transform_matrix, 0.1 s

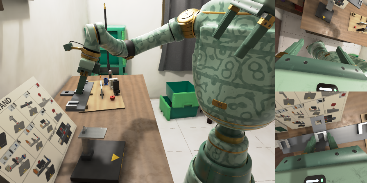R 558 -338 1031, 34 -13 -93, -51 -86 -7, 39. L 336 84 1230, 21 -38 -90, -55 -81 21, 110. Base. Camera 801 314 1302, -57 -72 -39, -78 62 0
right matrix: 0.786 -0.514 0.344 0.558 -0.501 -0.855 -0.132 -0.338 0.362 -0.069 -0.930 1.031; gripper: 0.039
left matrix: 0.809 -0.549 0.211 0.336 -0.449 -0.808 -0.382 0.084 0.380 0.214 -0.900 1.230; gripper: 0.110
base: 0.000 0.000 0.000

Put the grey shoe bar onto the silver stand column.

right matrix: 0.760 -0.586 0.280 0.560 -0.563 -0.810 -0.167 -0.278 0.324 -0.031 -0.945 1.016; gripper: 0.028
left matrix: 0.809 -0.549 0.211 0.336 -0.448 -0.808 -0.384 0.084 0.381 0.216 -0.899 1.230
